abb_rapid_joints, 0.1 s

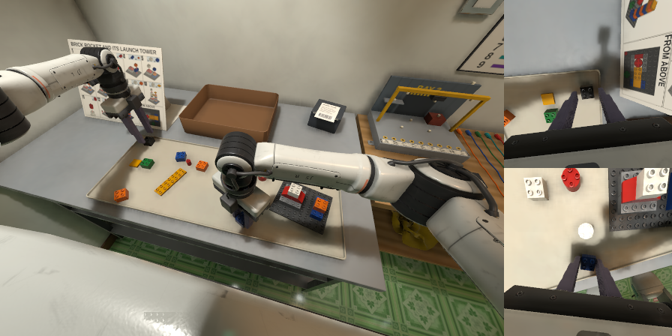R joints 72 -2 -88 95 -108 94 -57, 330 93 25, 0 0 -100, -45 -89 0, 36. L joints 86 51 -97 41 -84 82 -96, 547 544 47, 0 0 -100, 100 8 0, 48. Torso joints 318. Base. Head 14 52. Camera 143 19 500, 60 15 -78, 25 -97 0
T_ROB_R: MoveAbsJ [72.1,-2.5,-88.0,94.9,-107.6,93.9,-57.1], vmax, fine, tool0;
T_ROB_R: g_MoveTo 36.0;
T_ROB_L: MoveAbsJ [86.2,51.2,-96.7,41.0,-84.3,82.0,-96.0], vmax, fine, tool0;
T_ROB_L: g_MoveTo 48.5;
Set_torso [318.0];
Set_base [0.0,0.0,0.0];
Set_head [14.3,51.6];

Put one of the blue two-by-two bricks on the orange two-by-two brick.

T_ROB_R: g_MoveTo 0.0;
